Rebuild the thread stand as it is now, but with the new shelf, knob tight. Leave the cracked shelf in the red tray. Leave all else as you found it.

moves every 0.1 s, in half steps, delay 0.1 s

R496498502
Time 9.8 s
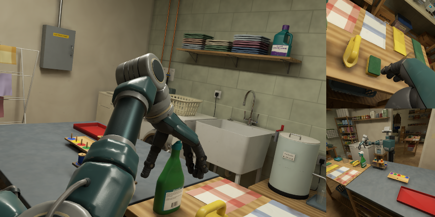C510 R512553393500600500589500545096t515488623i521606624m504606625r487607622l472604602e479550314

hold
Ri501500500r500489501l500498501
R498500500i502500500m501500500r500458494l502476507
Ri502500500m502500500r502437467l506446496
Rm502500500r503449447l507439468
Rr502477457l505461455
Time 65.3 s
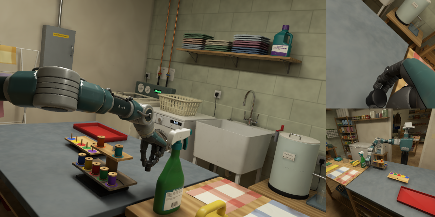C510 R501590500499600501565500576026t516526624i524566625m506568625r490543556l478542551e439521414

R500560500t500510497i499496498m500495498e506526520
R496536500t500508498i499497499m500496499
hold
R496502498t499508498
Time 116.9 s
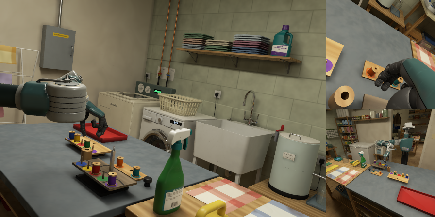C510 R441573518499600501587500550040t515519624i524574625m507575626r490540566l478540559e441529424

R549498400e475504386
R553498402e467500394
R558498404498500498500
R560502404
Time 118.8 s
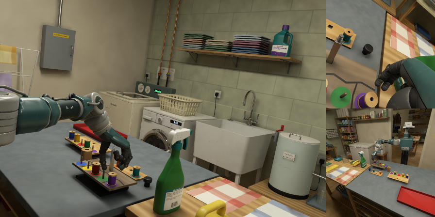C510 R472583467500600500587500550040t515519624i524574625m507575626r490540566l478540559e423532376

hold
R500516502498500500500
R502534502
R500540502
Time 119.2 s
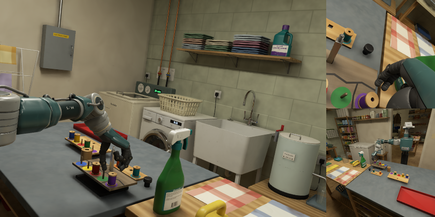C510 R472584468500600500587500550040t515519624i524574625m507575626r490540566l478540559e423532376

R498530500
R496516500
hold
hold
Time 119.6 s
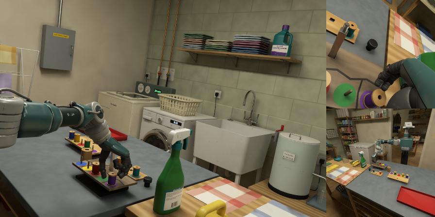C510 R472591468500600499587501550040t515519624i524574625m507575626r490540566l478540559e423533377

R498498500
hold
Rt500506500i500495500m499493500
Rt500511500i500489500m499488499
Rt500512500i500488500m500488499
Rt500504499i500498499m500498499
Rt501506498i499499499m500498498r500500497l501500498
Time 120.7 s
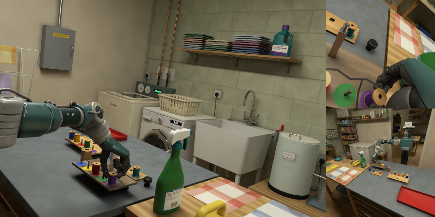C510 R472590468500600499587501550022t516529624i523566625m506566625r490540563l479540557e423533377

R496454500t499504499r500500497l500500498
R494442508m500497499l500501498
R486432522t500507498i500498499m500496499r500501498l500501498
R472434546
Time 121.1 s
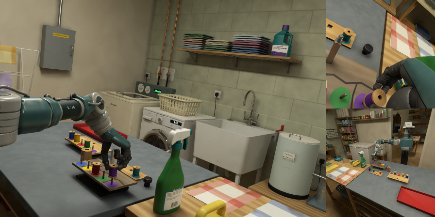C510 R472582468500600499587500549022t515528624i524565625m507565625r490540560l479540554e423532377

R458446572
R448466592t500506499r500501499l500501499
R445482602
R443494602
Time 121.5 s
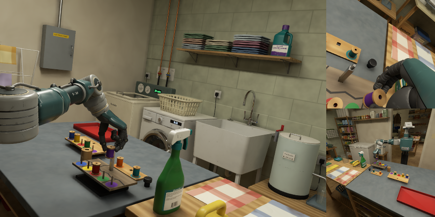C510 R465571481500600499587500550022t515528624i524565625m507566625r490541559l478541553e430532387

R443498602r500501499
R447498604
R449498606
R453500608
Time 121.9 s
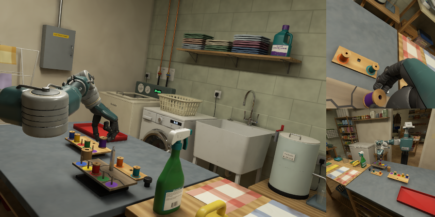C510 R456571499500600499587501550022t515528624i524565624m507565625r490542558l478542553e438532407

R455500608
R457500608
R461500608
R463504610
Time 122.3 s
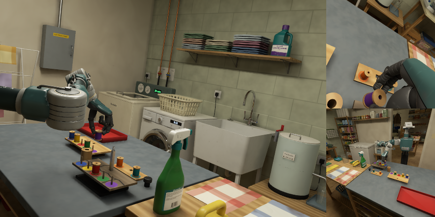C510 R447571521500600499587501549022t515528624i524565624m507565625r490542558l478542553e441533430

R465512610
R467528602
R470546588t500508498m499495498l501500499e478482578
R478558562i499497500m499494498r500501499
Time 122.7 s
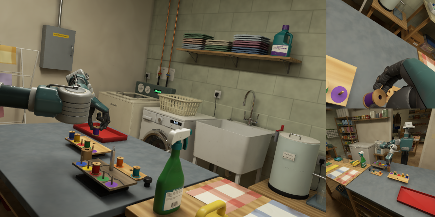C510 R439574546499600499587501549022t515528624i524565624m507565625r490542558l478542552e438535453

R488556534t501509498l500500499
R494546512r499501499
R496524502t500507498
Rt499505499i500498500m500496499
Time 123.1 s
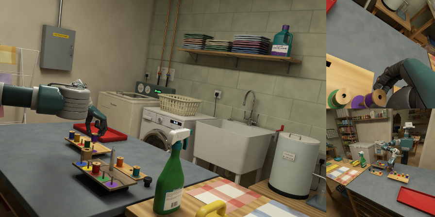C510 R436585555499600499587501550021t516529624i523565625m506565625r490543557l478542551e435536461

hold
hold
Rt500506499r500499501l501500501
R498502500
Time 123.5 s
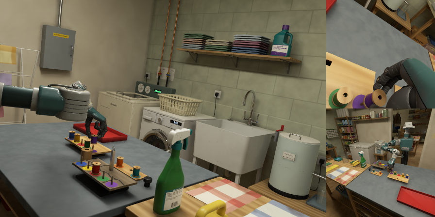C510 R436586555500600499587501549022t515528624i524564625m506565625r489543557l478542551e435536461

R496506502
R496510502
R496510502
R498510500
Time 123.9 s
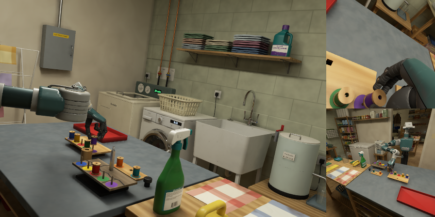C510 R436587555500600499587501550022t515528624i524564626m506565625r490542558l478542552e435537461

R498510500
R498510498
R498510500
R496510500
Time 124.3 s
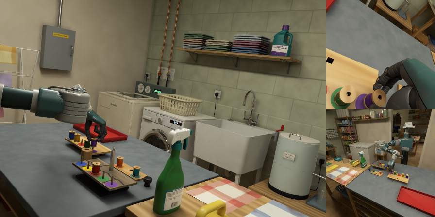C510 R436590555500600499587501550022t515528624i524564626m506565625r490542558l478542552e435538461

R496510500
R496510500
R498510500
R498510500
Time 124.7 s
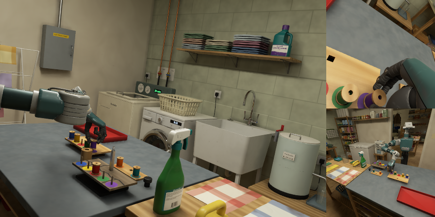C510 R436592555500600499587501550022t515528624i524564626m506565625r490542558l478542552e435539461

R498510500
R496510500
R496510500
hold
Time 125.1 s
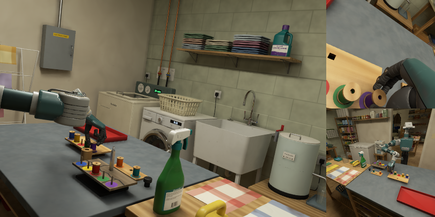C510 R436594555500600499587501549022t515528624i524564626m506565625r490542558l478542552e434540461

R498502500
hold
hold
hold
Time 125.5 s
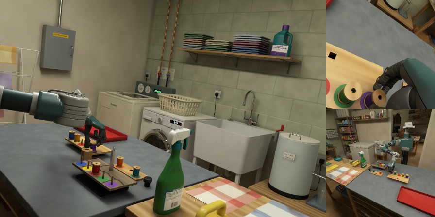C510 R436595555500600499587501550022t515528624i524564625m506565625r490542558l478542552e434541461

Rt500505499m500497499
Rt500502500i500499500m500499500
Rt500499500i500501500m500501500
Rt500499500i500502500m500501500
Rt500498500i500503500m500502500
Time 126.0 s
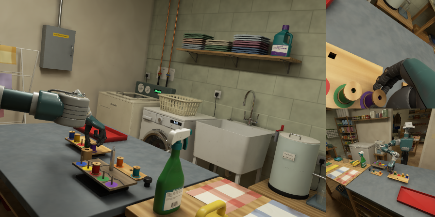C510 R436595555500600499587501549024t515527625i524565626m506566626r490542558l478542552e434541461

Rt500498500i500503500m500503500
Rt500495500i500506500m500506500r500500501l500499501
Rt500490500i500511500m500510500r500500503l500498503
Rt500489500i500512500m500511500r500500504l500499502
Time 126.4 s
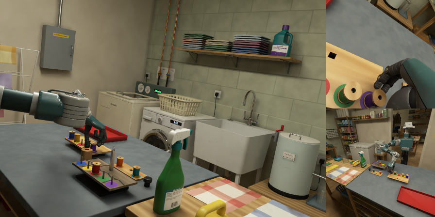C510 R436595555500600499587501549033t515523625i524570626m506571626r490542558l478541553e434541461

Rr500500504l501498503
Rr500500503l501498503
hold
Rr500500502
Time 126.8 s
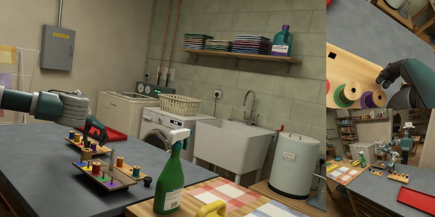C510 R436595555500600499587501550051t515514625i524580626m506580626r490542562l479539556e434541461

Rl500500501
R496496500
R496482500r500499501l500501501
R498466496e504478494
R502456484502498498500r500499501l501501501
R506456464502496496500r500499501
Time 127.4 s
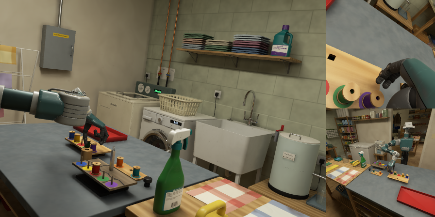C510 R436592555500600499587501550052t515513625i524580626m506580626r490541565l478539559e435539461

R512466436504494492500
R518472412506492490500
R519484398508490488500
R521490394508488488500e517494374
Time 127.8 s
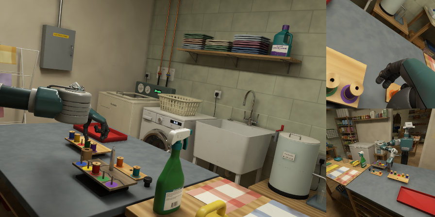C510 R439585544505600502585495553052t515513625i524580626m506580626r490540566l479539559e439536448

R521498394508488488500
R521498396508490488500
R519500396508490488500
R519500396508490488500
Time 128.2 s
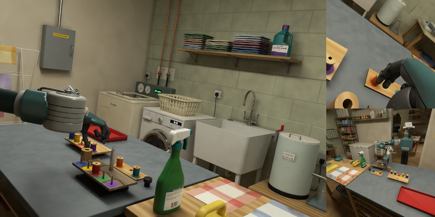C510 R444583522513599510579484559052t515513625i524580626m506580626r490540566l479539559e441536422

R521500394510488490500
R521502394510488490500
R521504396510490490500
R519508402508490490500
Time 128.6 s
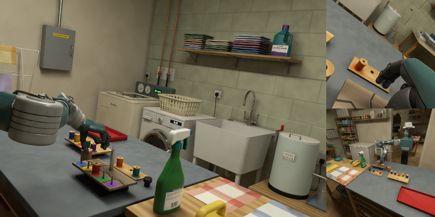C510 R450583501520596517573474563052t515513625i524580626m506580626r490540566l479539559e434536394

R516510424506492492500
R510512448506494494500
R504508476
hold
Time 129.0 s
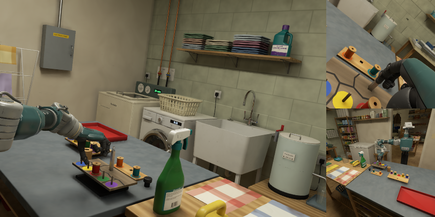C510 R453585486524594523568467566052t515513625i524580626m506580626r490540566l479539559e422534375

R498500500
hold
hold
hold
R498516498
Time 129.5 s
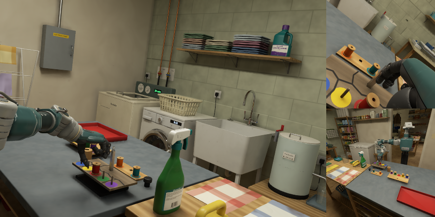C510 R454586484524594524567466566052t515513625i524580626m506580626r490540566l479539559e421534374

R498534498500502498500
R496548498
R496550500
R496542500
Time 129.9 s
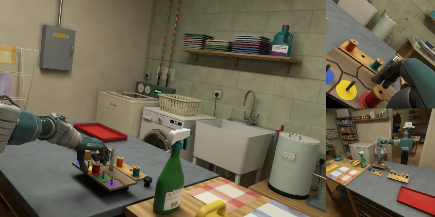C510 R454593484525594524567465565052t515513625i524580626m506580626r490540566l479539559e422535375

R496532500
R496516500
hold
hold
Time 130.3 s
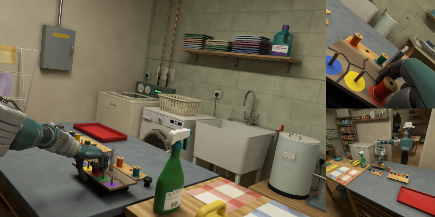C510 R454599484525594524567465565052t515513625i524580626m506580626r490540566l479539559e423536377

R498498500t500503500i500497500m500497500
Rt500509500i500492500m500491500
Rt500512500i500488500m500488500
Rt500512500i500487500m500487500
Rt500501499i500499499m500498499
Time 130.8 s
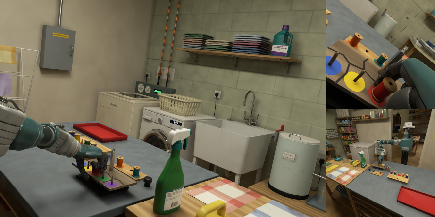C510 R454599484525594524567465565036t515521625i524571626m506572626r490540566l479539559e423536377

Rt501508498i499499499m500497498r500500499l500500499
Rt502516496i499496498m500494497r500500497l500500497
Rt502519495i499492498m500492497
Rr500500497
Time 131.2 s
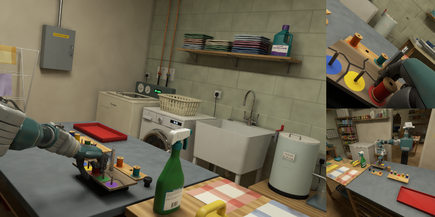C510 R454599484525594524567465565033t515523624i524571625m506571625r490540564l479539557e423536377

Rt502519495i499490498m500490497r500500497l501501498
Rl501501498
Rr500500497l501501498
Rl500500498
Rr500501497l500500498
hold
Rr500501498l500501498
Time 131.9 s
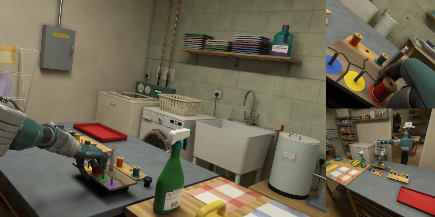C510 R454599484525594524567465565032t515524624i524570625m506571625r490541558l479540553e423536377

R498492500
R496482500
R496464500t501519495r500501499l500501499
R496448500
R498432500
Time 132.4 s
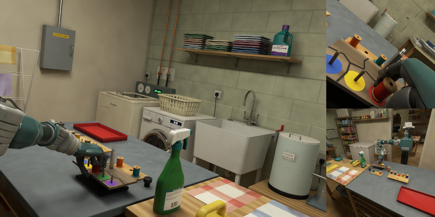C510 R454597484525594524568466565032t515524624i524570625m506570625r490541557l478541551e422535376

R498424500r499502499
R498422502
R496424502
R496432500
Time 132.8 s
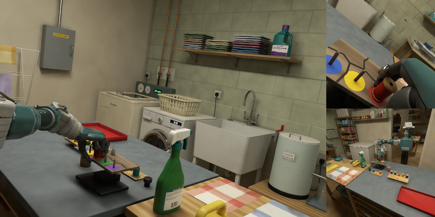C510 R454582484525594524568465565032t515524624i524570625m506570625r490543556l478542551e421533373

R498444500
R498464500
R498482502
hold
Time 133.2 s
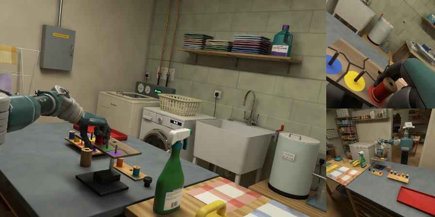C510 R454571484525594524568465565032t515524624i524570625m506570625r490543556l478542551e420532373

R496498500
hold
R496496500
R498486500
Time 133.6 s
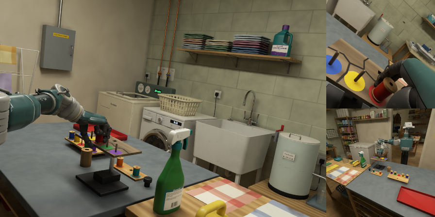C510 R454570484525594524568465565032t515524624i524570625m506570625r490543556l478542551e420532373

R498476500
R496472500
R496476500
R496484500
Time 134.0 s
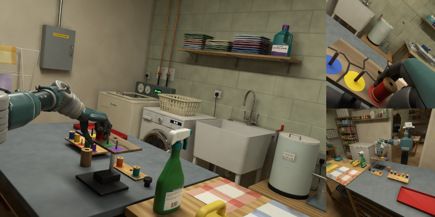C510 R454567484525594524568466565032t515524624i524570625m506570625r490543556l478542551e420532373

hold
hold
hold
B500503503
B499513514
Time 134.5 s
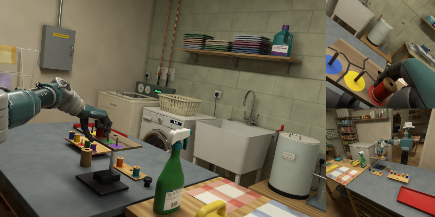C510 R454565484525594524568465565032t515524624i524570625m506570625r490543556l478542551e420532373

B498528530
B497543546
B496555558
B494563566
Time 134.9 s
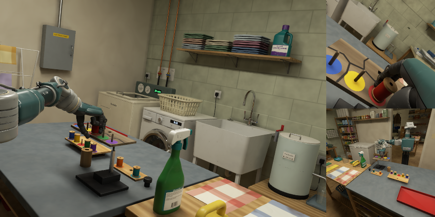C510 R444565499523594526563465570032t515524624i524570625m506570625r490543556l478542551e418532387

B493566569
B493564568
B494559563
B495550555
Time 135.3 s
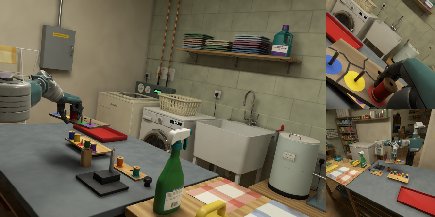C510 R415565534519594529550465579032t515524624i524570625m506570625r490543556l478542551e407532422

B497538542
B499524527
B500511512
R502498498 B504508512
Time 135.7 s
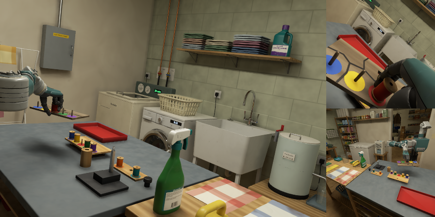C510 R385565561514594531538466586032t515524624i524570625m506570625r490543556l478542551e396532444

B511517525
B519532546
R484496512500498498500 B525544561
R484498512t502519495i498490497m500492498 B528551570
